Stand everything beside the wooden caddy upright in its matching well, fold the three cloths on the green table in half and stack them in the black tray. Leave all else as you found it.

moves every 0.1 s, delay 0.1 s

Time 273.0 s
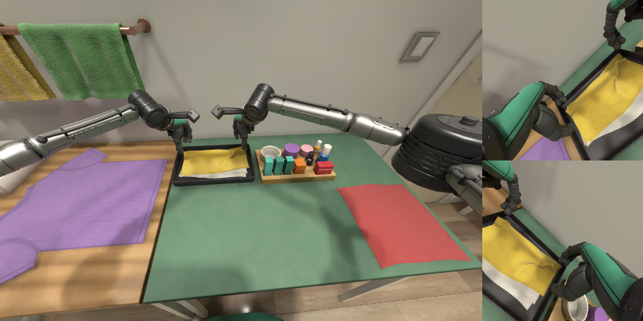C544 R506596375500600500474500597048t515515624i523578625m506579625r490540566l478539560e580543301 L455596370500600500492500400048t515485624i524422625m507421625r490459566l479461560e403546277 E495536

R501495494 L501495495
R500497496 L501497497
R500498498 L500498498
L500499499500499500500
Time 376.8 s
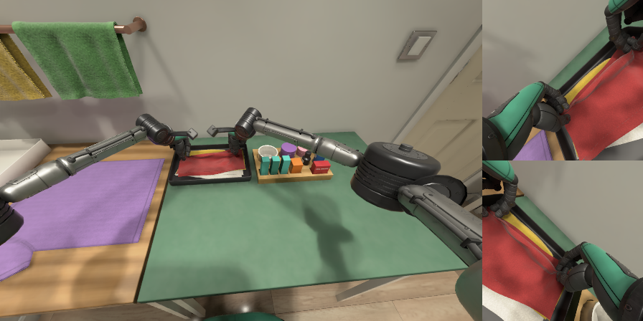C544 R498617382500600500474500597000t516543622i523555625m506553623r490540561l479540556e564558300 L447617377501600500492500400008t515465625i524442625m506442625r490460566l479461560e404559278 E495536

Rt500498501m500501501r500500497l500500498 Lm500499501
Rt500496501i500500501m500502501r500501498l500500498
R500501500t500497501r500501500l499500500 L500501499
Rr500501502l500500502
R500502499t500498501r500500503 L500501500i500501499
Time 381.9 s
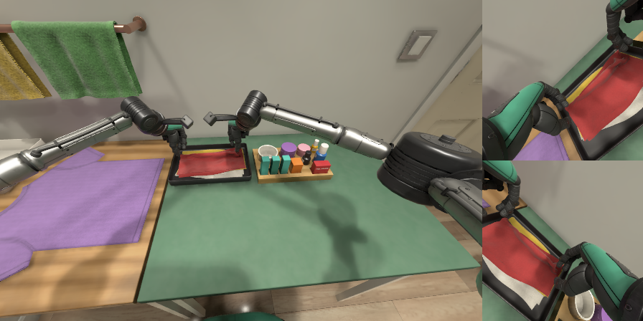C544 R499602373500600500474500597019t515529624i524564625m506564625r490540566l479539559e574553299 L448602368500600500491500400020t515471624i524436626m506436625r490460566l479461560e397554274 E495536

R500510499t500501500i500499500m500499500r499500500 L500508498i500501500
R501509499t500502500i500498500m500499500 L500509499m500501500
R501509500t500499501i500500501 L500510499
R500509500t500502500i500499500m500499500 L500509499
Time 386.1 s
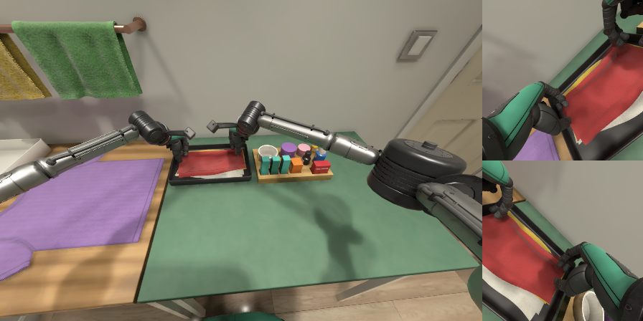C544 R499609377500600500474500597022t515528624i524565625m506565625r490540566l478539559e571555299 L447610370500600500491500400021t515471624i524435626m506435625r490460566l479461560e398556274 E495536

R501489494t500497500i500502500m500503500 L501488496t500503500i500498500m500498500
R501490492i500502500 L501489495i500498500m500498500
R501490492t500497500i500503500m500502500 L500489494t500502500i500498500m500498500
R501491492m500502500 L500489494t500502500i500498500m500498500
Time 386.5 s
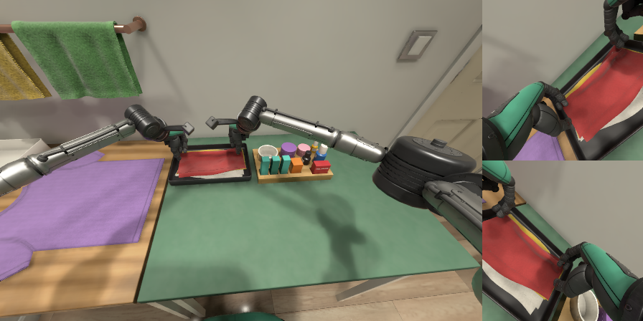C544 R499605374500600500474500597027t515526624i524567625m506568625r490540566l478539559e573554299 L448606368500600500491500400025t515473624i524433626m506433625r490460566l479461560e397555274 E495536

R500491492t500497500i500503500m500502500 L501489494t500502500i500498500m500498500
R501491492m500502500 L501490493t500503500i500497500m500497500
R501490492t500497500i500502500m500502500 L501490493
R501490492m500502500 L500489494t500503500i500497500m500497500
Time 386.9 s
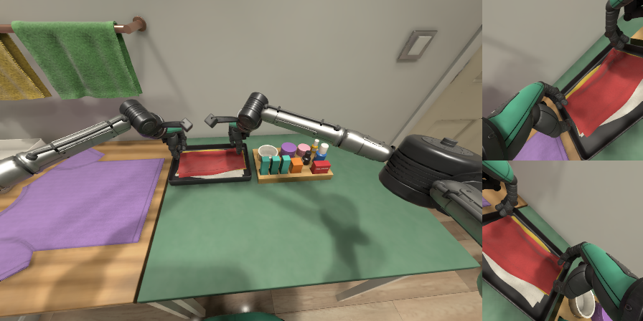C544 R500601371500600500474500597033t515523624i524571625m506571625r490540566l478539559e576553299 L448602365500600500491500400031t515476624i524430626m506430625r490460566l479461560e395553272 E495536

R501490492t500498500i500502500m500503500e506494499 L501489494
R501491493i500502500e505494499 L500490494t500503500i500498500m500498500
R501492493t500498500i500502500m500502500e505495499 L501490494i500498500m500498500
R500493494 L500492495t500502500m500498500
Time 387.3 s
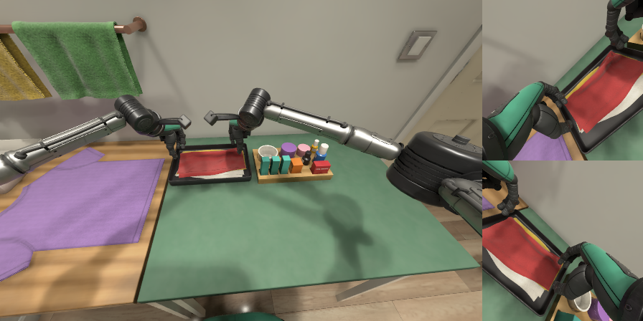C544 R500597368500600500474500597037t514521624i524573625m506574625r490540566l478539559e578551298 L448598363500600500491500400037t515479624i524427626m506427625r490460566l479461560e393552271 E495536

R500494495t501498500i500502500m500501500 L501493495t500502500i500498500m500498500
R500495496i500501500 L500495496
R501496496 L500495497
R501497497
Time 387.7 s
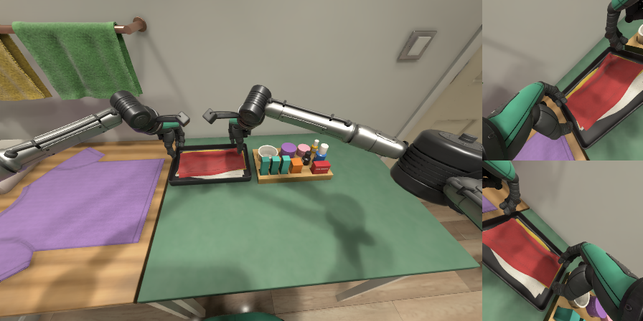C544 R500596366500600500474500597040t515519624i524575625m506575625r490540566l478539559e579551298 L448595362500600500491500400040t514481624i524425626m506425625r490460566l479461560e392552271 E495536

L501498499
R500499500
R500499500
hold
hold
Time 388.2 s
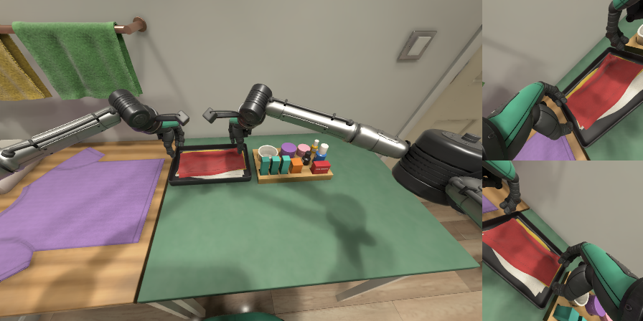C544 R500595366500600500474500597041t515519624i524575625m506575625r490540566l478539559e579550298 L448595361500600500491500400041t514481624i524425626m506425625r490460566l479461560e392551271 E495536

R501499498t500499500i500501500m500501500 L500498498t501501500i500499500m500499500
R501498496t500497500i500503500m500503500 L500497496t501503500i500498500m500498500
R502496492 L500495492i500498500m500498500
R502494488 L500494489t500502500i500498500m500498500
R503491483t500496500i500503500m500503500 L500492484t500504500i500496500m500496500
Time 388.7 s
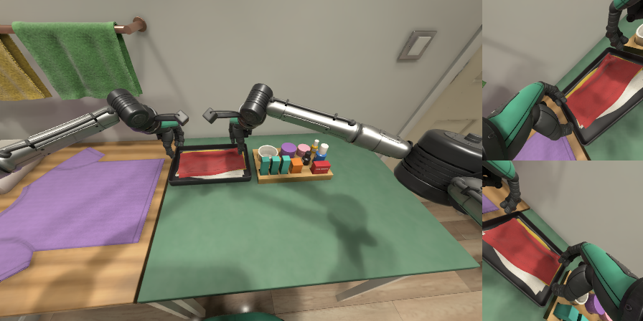C544 R500594364500600500474500597046t515517624i524577625m506577625r490540566l478539559e581550298 L448594359500600500491500400045t515483624i524423626m506423625r490460566l479461560e391551269 E495536

R504489480t500498500i500502500 L500490481t500502500i500498500m500498500
R505488478t500494500i500506500m500506500 L500489479500500499500t500506500i500495500m500495500
R505488477500500500500t500498500i500502500m500502500 L500488478t500502500i500498500m500498500
R505488476t500493500i500507500m500506500 L499488477t500507500i500493500m500493500
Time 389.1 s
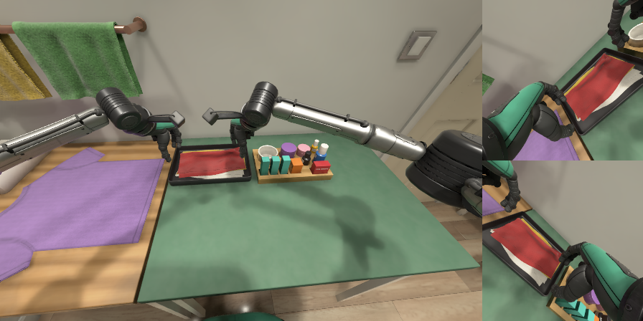C544 R502590357500600500474500597052t515514624i524580625m506581625r490540566l478539559e585550296 L448590353500600500491500400051t515486624i524420626m507420625r490460566l479461560e388550266 E495536

R506488476t500498500i500502500m500502500e513493495 L499488477t500502500i500498500m500498500
R508489476t500493500i500507500m500507500 L499489477t500507500i500494500m500494500
R510490477t500498500i500501500m500502500 L498489477t500502500i500498500m500498500e490491487
R512491477t500493500i500506500m500506500 L497490476t500507500i500493500m500493500
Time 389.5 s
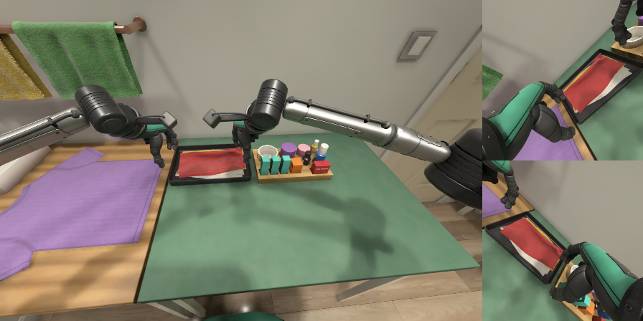C544 R504586347500600501474499597062t515508624i524586626m506586626r490540566l478539559e590547294 L448586343500600500491501400062t515492624i524415626m507415625r490460566l479461560e384548260 E495536

R513491478t500498500i500502500m500502500 L496490476t500502500i500498500m500498500
R515492479t500493500i500507500m500507500 L495491476t500507500i500493500m500493500
R516493479t500498500i500502500m500502500 L494493476t500503500i500497500m500497500
R518494480t500493500i500507500m500507500 L493494476t500508500i500492500m500492500
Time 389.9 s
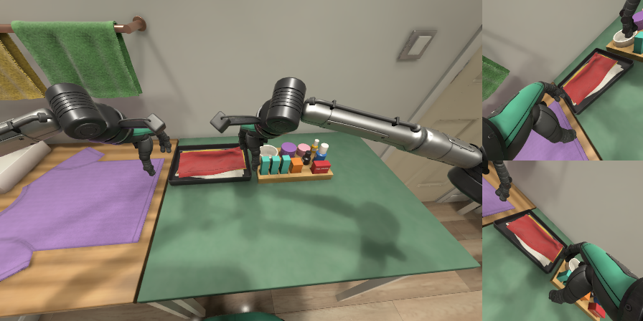C544 R510582337500600501474499597076t515501624i524593626m507592626r490540566l478539559e598546289 L446582333500600500491500400076t515498624i524408626m507408626r490460566l479461560e378544252 E495536

R518495480t500497500i500502500m500502500 L493493477t500503500i500497500m500497500
R517495481t500493500i500507500m500507500 L493493478t500507500i500493500m500493500
R516495482t500497500i500502500m500503500 L493494479t500503500i500497500m500496500
R514496485t500493499i500507499m500508499e514493487 L494495482t500508499i500493499m500492500
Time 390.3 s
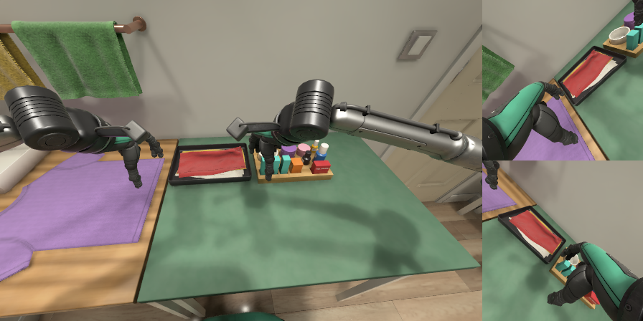C544 R517579329500600501474499597088t515495624i524599626m507598626r490540566l478539559e605545283 L443579323500600500491500400091t515506625i524400626m507401626r490460566l479461560e375542243 E495536

R511497488t500497500i500502500m500503500 L495496485t500503499i500498499m500496499
R508498492t500494499i500506499m500506500 L497498490t500505499i500494498m500495500
R505498496 L498499494
R502499499
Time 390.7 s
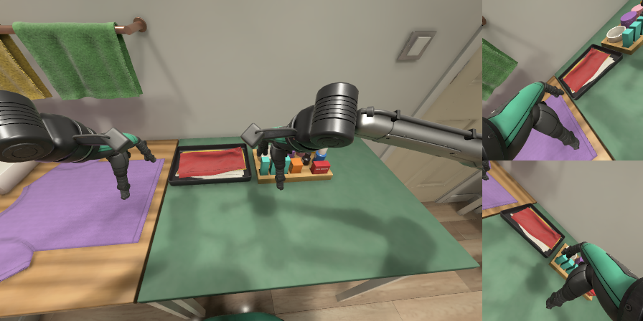C544 R520579325500600501474499597096t515490624i524603625m507603625r490540566l478539559e609544280 L441578318500600500491500400096t515511623i524399626m507396625r490460566l479461560e373540239 E495536

hold
hold
hold
hold
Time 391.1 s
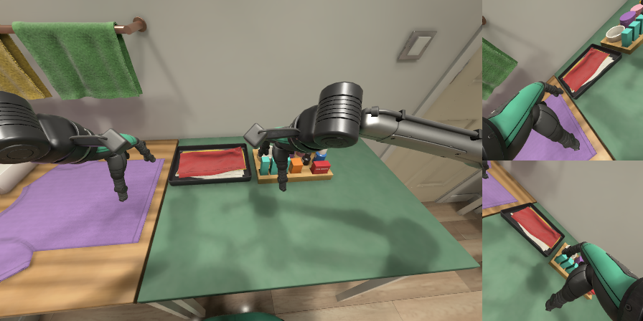C544 R521578325500600500474500597096t515488623i524604625m507606626r490540566l478539559e609543279 L441578318500600500491500400096t515512623i524396625m507393626r490460566l479461560e373540239 E495536

hold
hold
hold
hold
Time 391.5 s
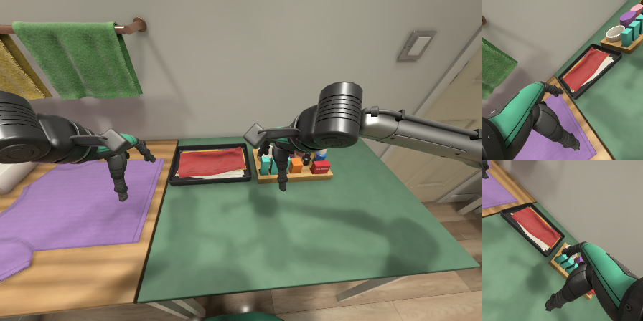C544 R521578325500600500474500597096t515488623i524604625m507606626r490540566l478539559e609543280 L441578318500600500491500400096t515512623i524396625m507393626r490460566l479461560e373540239 E495536

hold
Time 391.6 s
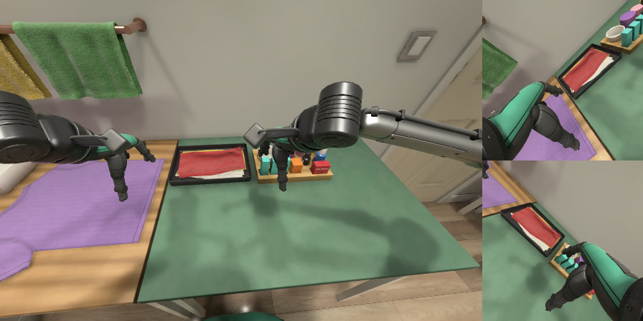C544 R521578325500600500474500597096t515488623i524604625m507606626r490540566l478539559e609543280 L441578318500600500491500400096t515512623i524396625m507393626r490460566l479461560e373540239 E495536

hold
hold
hold
hold
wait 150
done
